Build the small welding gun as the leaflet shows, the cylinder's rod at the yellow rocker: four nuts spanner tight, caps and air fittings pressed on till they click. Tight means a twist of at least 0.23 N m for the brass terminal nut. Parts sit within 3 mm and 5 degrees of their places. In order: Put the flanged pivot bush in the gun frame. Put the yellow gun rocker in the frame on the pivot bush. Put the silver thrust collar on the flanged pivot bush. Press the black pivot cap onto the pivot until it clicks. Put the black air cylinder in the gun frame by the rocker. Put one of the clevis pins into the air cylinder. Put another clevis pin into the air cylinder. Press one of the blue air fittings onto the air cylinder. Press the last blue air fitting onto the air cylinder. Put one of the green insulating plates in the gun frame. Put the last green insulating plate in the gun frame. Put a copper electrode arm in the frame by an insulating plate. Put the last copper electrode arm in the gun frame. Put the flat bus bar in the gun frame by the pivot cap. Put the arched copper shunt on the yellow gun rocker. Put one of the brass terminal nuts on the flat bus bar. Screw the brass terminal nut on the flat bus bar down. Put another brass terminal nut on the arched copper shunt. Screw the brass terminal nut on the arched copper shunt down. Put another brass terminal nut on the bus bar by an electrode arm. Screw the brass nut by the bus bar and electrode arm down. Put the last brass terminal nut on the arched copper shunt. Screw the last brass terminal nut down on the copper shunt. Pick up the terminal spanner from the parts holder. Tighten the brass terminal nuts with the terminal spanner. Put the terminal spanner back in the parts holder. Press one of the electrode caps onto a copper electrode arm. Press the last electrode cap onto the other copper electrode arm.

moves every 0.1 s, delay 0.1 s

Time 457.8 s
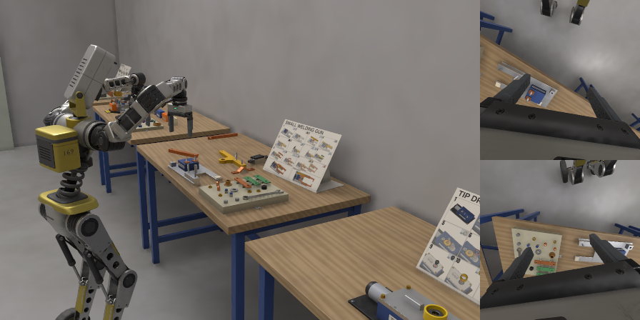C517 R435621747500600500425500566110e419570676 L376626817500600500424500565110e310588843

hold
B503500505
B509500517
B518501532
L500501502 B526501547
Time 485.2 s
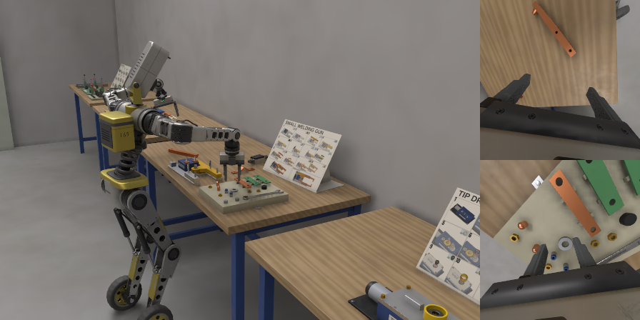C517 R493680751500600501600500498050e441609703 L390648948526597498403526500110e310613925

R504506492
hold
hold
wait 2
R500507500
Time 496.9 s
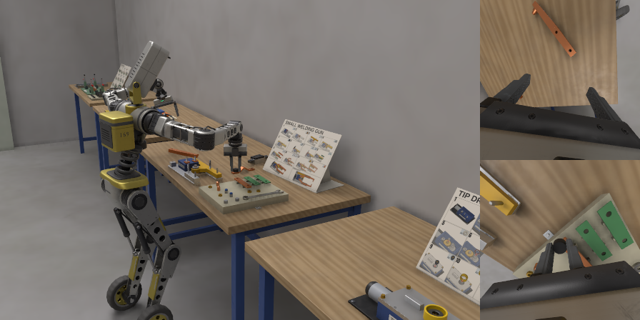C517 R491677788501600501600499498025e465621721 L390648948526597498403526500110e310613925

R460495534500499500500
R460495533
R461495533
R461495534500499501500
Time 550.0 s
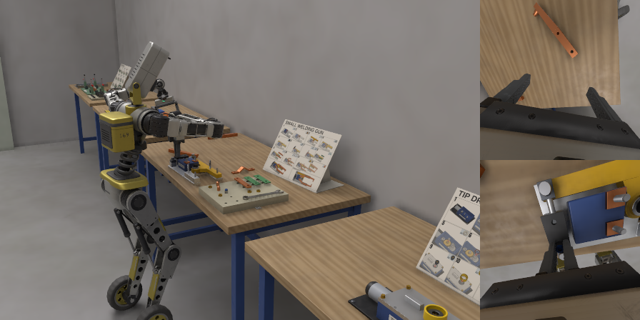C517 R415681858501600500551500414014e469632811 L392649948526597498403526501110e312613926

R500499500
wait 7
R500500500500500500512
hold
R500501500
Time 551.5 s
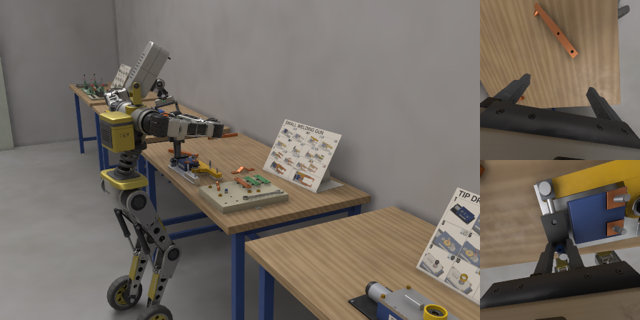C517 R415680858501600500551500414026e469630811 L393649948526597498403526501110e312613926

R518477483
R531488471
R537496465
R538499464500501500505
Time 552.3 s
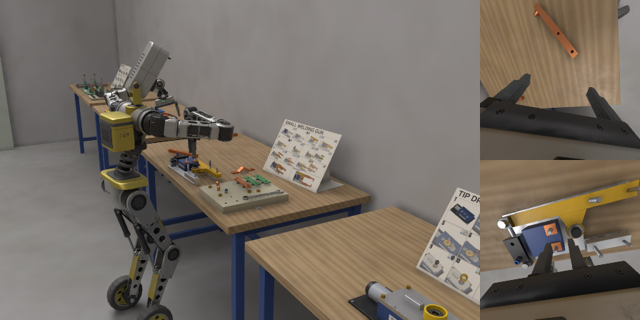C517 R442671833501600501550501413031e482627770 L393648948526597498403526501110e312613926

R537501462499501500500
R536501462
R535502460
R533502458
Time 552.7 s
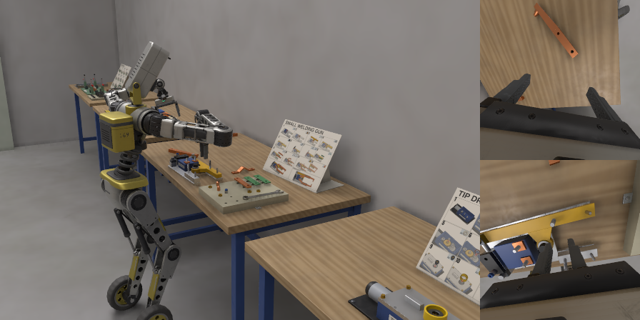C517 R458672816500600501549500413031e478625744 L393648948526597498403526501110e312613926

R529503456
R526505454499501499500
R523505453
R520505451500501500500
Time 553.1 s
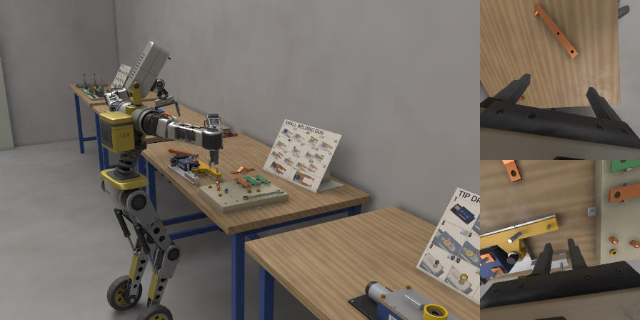C517 R471673796501600500548500412031e465621721 L393648948526597498403526501110e312613926

R516506450
R514506449
R513506449e460488472
R512506449e461490478
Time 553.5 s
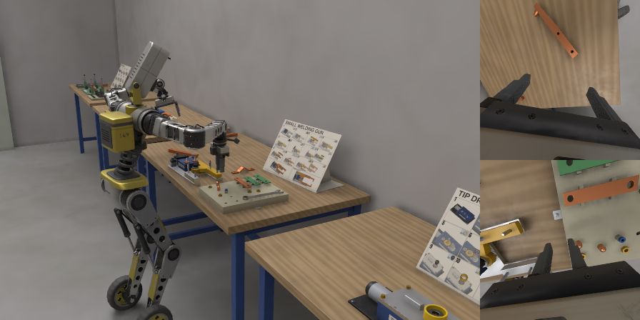C517 R478676773500600500548500412031e447614706 L393648948526597498403526501110e312613926

R512507449499501500500e464490482
R511507449499501500500e467490486
R510505455e472493489
R508504463
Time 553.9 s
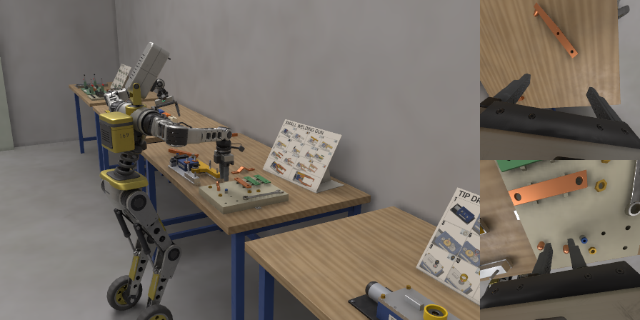C517 R483679751500600500547500412031e433610699 L393648948526597498403526501110e312613926

R505503479
R502502493
hold
hold
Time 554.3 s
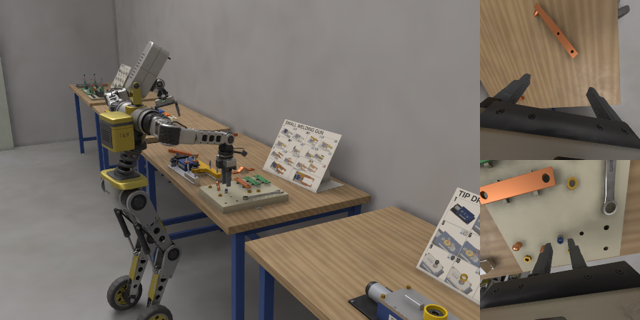C517 R485680743501600500547500412031e430609699 L393649948526597498403526501110e312613926

hold
R500508499
R500516498
R500520499
R500519500
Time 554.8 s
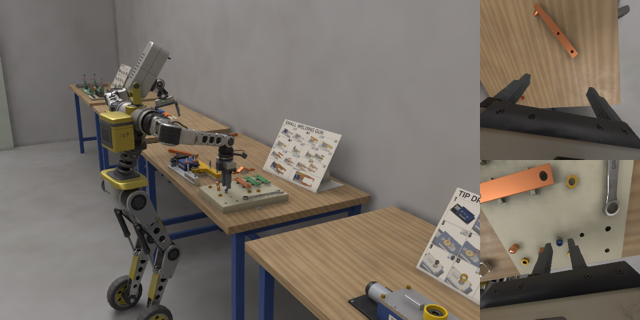C517 R485685743501600500547500412031e432609699 L393648948526597498403526501110e312613926

R500511500
R500503500
hold
R500500500500500500470
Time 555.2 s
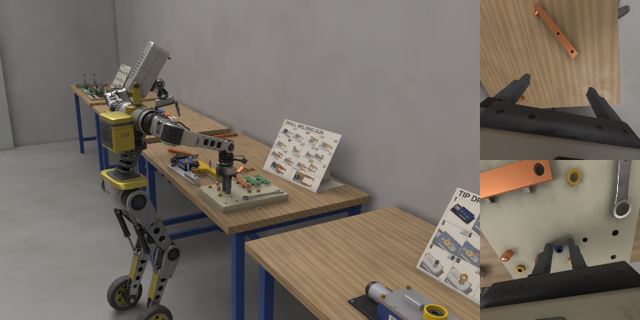C517 R485689743501600500547500412031e433609699 L393648948526597498403526501110e312613926

hold
hold
hold
hold
hold
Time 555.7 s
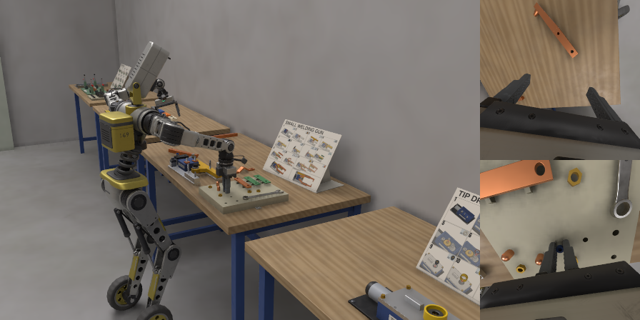C517 R485689743501600500547500412014e433609699 L393649948526597498403526501110e312613926

R500493499
R500484500
R499475504
R497472512e498503499
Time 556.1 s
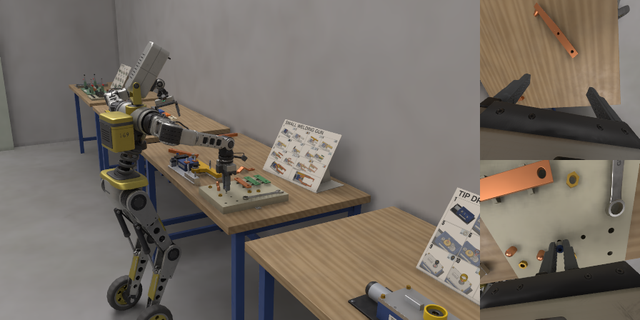C517 R485682743501600500547500412014e431609699 L393648948526597498403526501110e312613926

R493478528e509507502
R490487544
R489493550
R487496551
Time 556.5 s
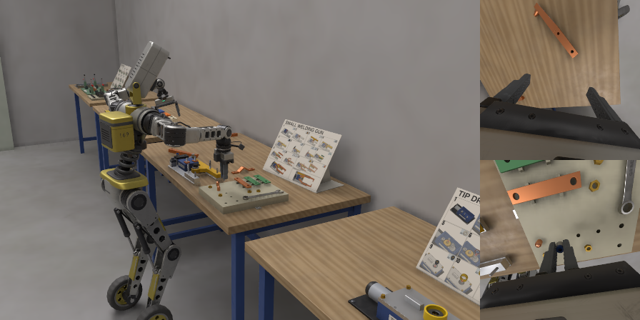C517 R481675760501600499547499412014e439612702 L393648948526597498403526501110e312613926

R487496551501499500500
R487495551
R487495551
R487495551
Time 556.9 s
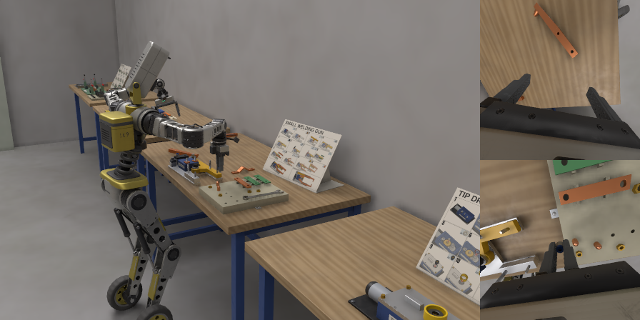C517 R475673783501600500548500412014e457617713 L393648948526597498403526501110e312613926

R484495550500499500500
R481495549
R477495547e532509547
R474495545e528504551
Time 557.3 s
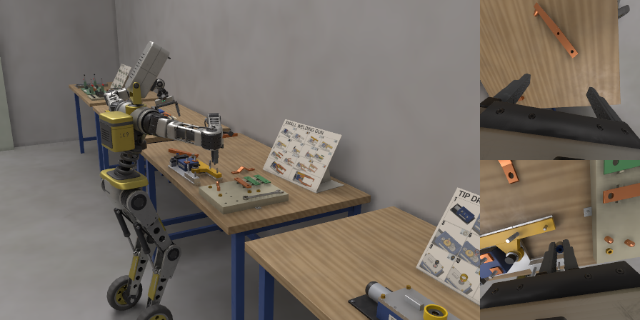C517 R466671805501600500548499412014e473623733 L393648948526597498403526501110e312613926

R472496544501499501500e523504553
R471497544
R470497544
R469499543
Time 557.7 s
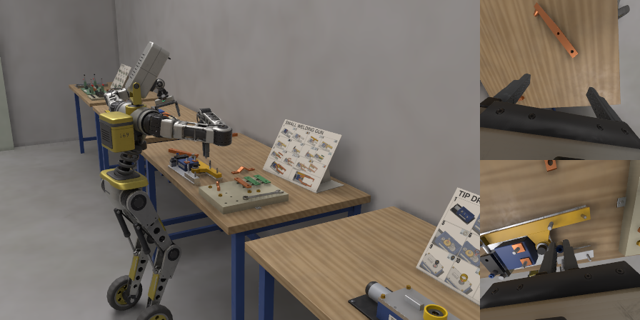C517 R453669824500600500549500413014e482625759 L393648948526597498403526501110e312613926

R469500543500499500500
R469501542
R469502542
R469504543
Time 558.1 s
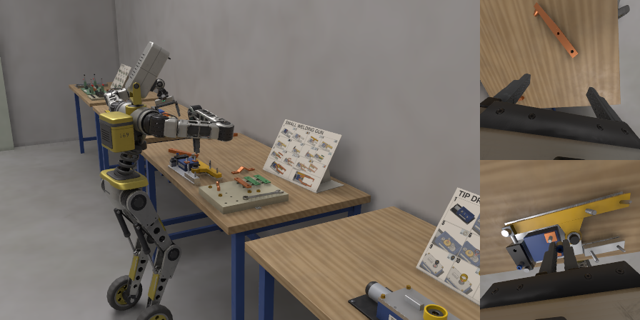C517 R439670843500600499550499413014e481626786 L393648948526597498403526501110e312613926

R470506542501499500500
R471509540
R476511533
R482511524
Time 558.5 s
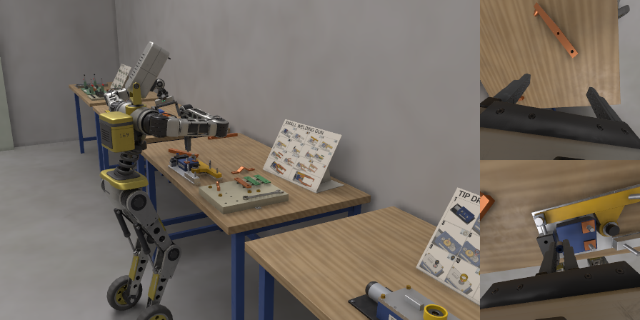C517 R427674860501600500551499414014e473628806 L392649948526597498403526501110e312613926

R491508513
R497504505
hold
R499500501
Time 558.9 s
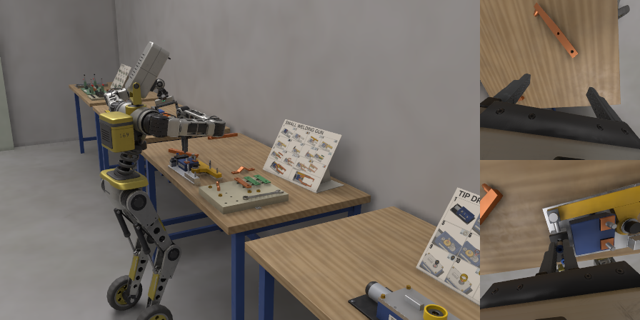C517 R424676864501600500550500414014e471629809 L393648948526597498403526501110e312613926

hold
R500500500
hold
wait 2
R500505500
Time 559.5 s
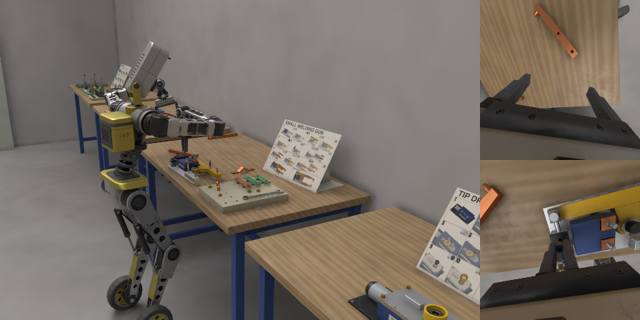C517 R424676864500600500551500414014e470629809 L393648948526597498403526501110e312613926

R500510500
R501511500
R500509500
R500505500
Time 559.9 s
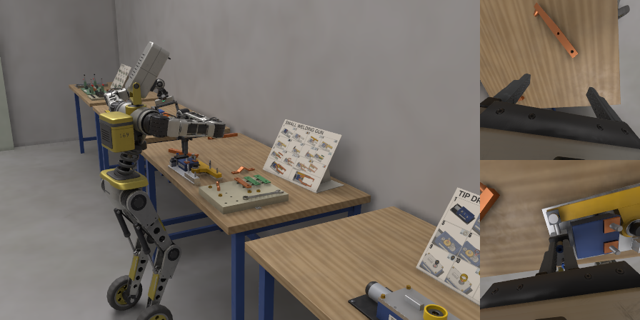C517 R424680864501600500551500414014e470631809 L393648948526597498403526501110e312613926

R500502500
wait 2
R500503500
R500506500
R500509500
R500511500500500500500
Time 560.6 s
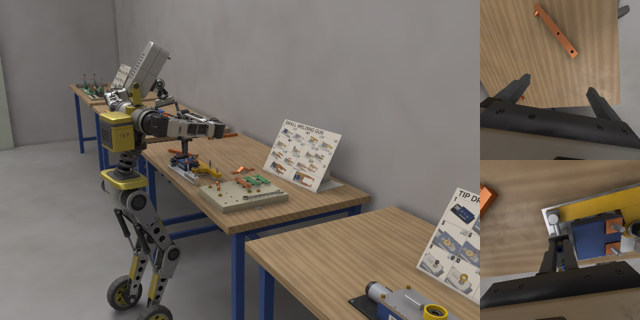C517 R424680864501600501551500414014e470631809 L392648948526597498403526501110e312613926

hold
R500511499
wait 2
R500506500
R500501499
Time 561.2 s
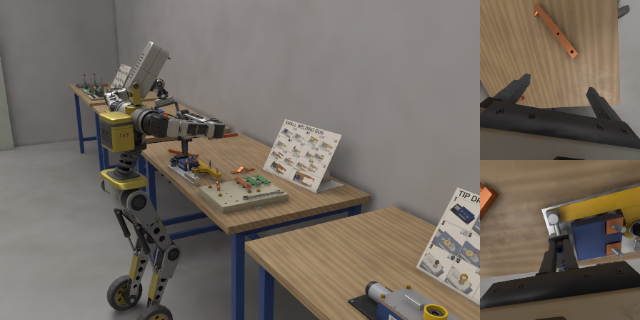C517 R424681864501600501551500414014e470632809 L392649948526597498403526501110e312613926

R500500500
R500499500
hold
R500498500
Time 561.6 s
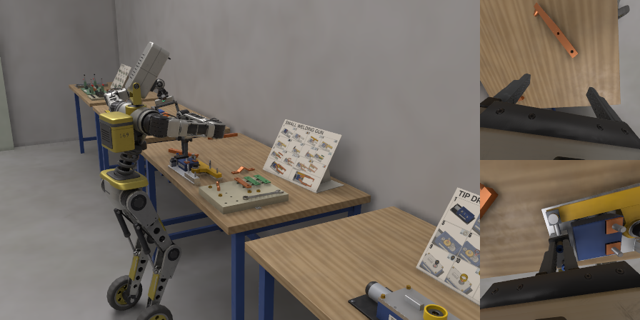C517 R424681864501600501551500414014e470632809 L393648948526597498403526501110e312613926

hold
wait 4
R500499500
R500500500500500500512
hold
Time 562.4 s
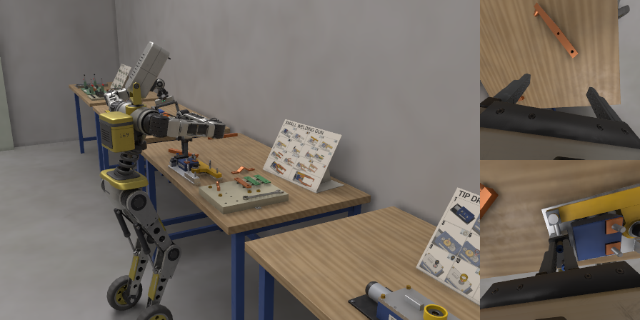C517 R424681864501600501551500414026e470631809 L393648948526597498403526501110e312613926

hold
hold
R500498499
R502485498500499500500
R507473495500497500500
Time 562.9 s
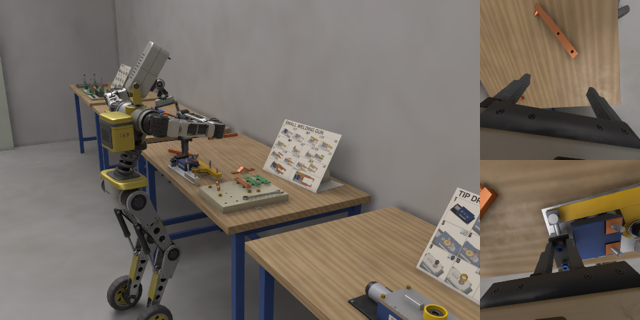C517 R424679864501600501551500414026e471630809 L393649948526597498403526501110e312613926

R520478484500491500500
R535489472499485500500
R542496466499483500500
R542499466500482500517
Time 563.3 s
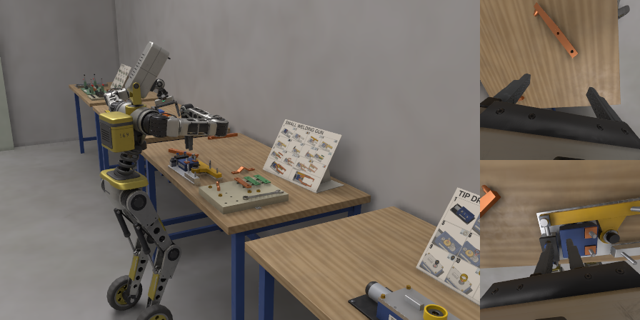C517 R438671853501600501567500425026e478626794 L393648948526597498403526501110e312613926

R542501466500482500500
R542500466499482500500
R543500466499482500500
R543501466500481500500
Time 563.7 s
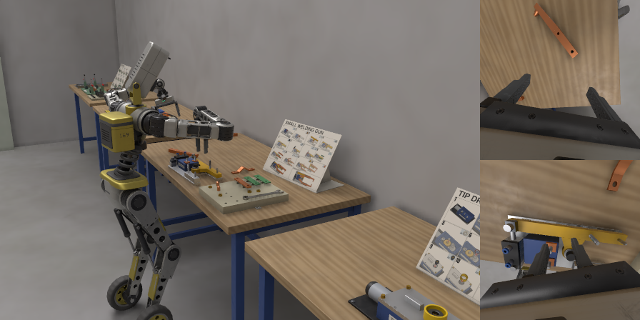C517 R454671840500600501583500444043e483626771 L393648948526597498403526501110e312613926

R542501466500481500500
R542501466499482499500
R542503467499482499500
R542505467500482500500
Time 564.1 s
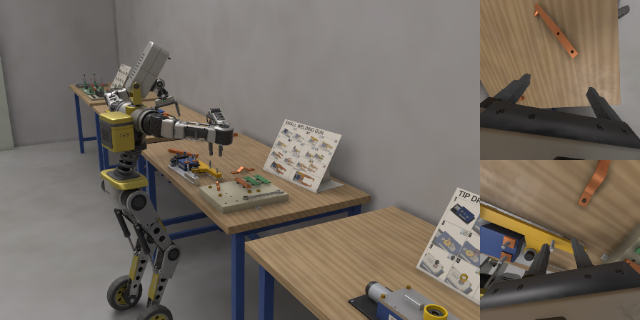C517 R474672825500600501595500469043e480625751 L393648948526597498403526501110e312613926

R543506466500481500500
R543506466499481500500e490494472
R542506466500482500500
R542506466500482499500
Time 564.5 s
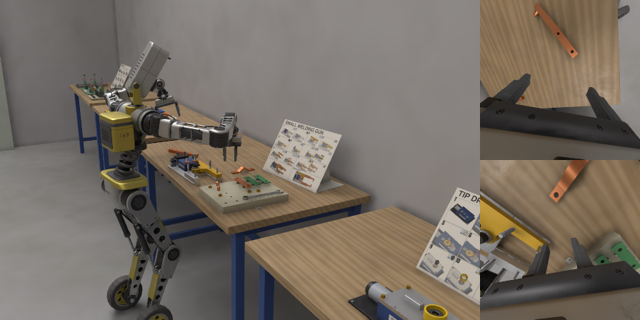C517 R493674810499600501600501497043e476623738 L393648948526597498403526501110e312613926

R542507466500481499500
R542506467499481500500
R542506467499482500500
R541506467500482499500
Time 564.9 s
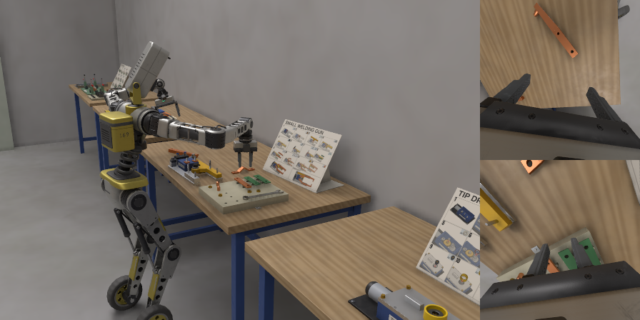C517 R511677795499600500597501524043e474623733 L393649948526597498403526501110e312613926

R538506470500483499500
R532505475500486499500
R518503486500492500500
R506501496
